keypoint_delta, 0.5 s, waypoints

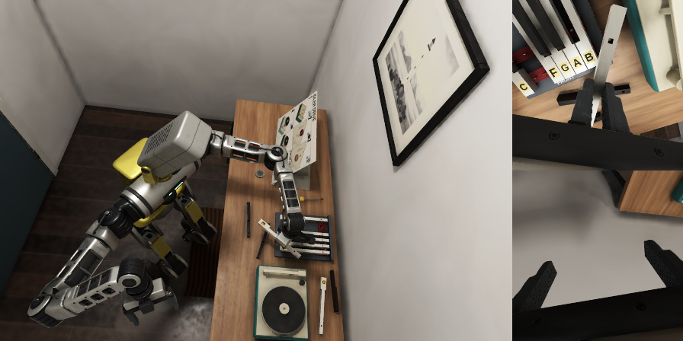R -180 1089 133, 23 91 -36, 93 -9 37, 110. L 259 1266 429, 0 100 -1, -65 0 -76, 12. Base. Camera 1404, 10 85 51, 99 -11 0

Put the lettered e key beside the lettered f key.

R500500500 L629530584519500504481500496 B500500500
